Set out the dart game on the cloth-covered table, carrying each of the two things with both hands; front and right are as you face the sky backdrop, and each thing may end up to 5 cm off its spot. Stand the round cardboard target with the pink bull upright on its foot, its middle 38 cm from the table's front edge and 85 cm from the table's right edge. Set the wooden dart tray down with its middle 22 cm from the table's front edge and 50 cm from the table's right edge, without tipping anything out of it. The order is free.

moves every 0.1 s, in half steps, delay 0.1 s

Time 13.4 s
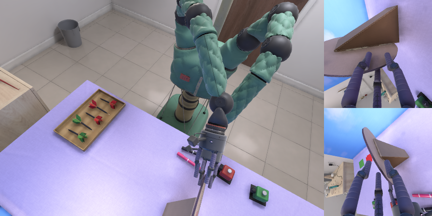C555 R549646290483557420411526538037e542585421 L560683292476543413489588546037e614593391

R405496616505510494500 L512492539
R397508612505510494500 L512490539
R391516608505510494500 L512490541501498502500
R389522605504512495500 L507490545501498504500
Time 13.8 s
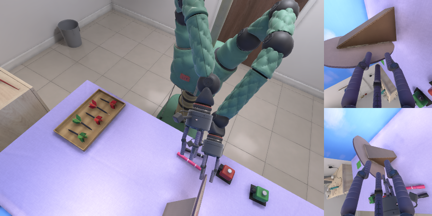C555 R536644307480559421414528542037e533576436 L562682297476543413489588546037e616591394

R386526605504512495500 L500490550502498506500
R384528601504512495500 L493492553505498506500
R385528600505510496500 L484492552505498506500
R386530597506510495500 L476494554505498506500
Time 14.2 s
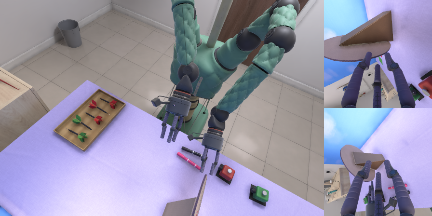C555 R518648323477560424417530548037e524573448 L563681304476543413486587547037e617588398

R384532596506510495500 L468494554505498506500
R386534595504512495500 L461494555506498508500
R385534593504512495500 L456494554506498508500
R385536593504512495500 L450496556506498508500
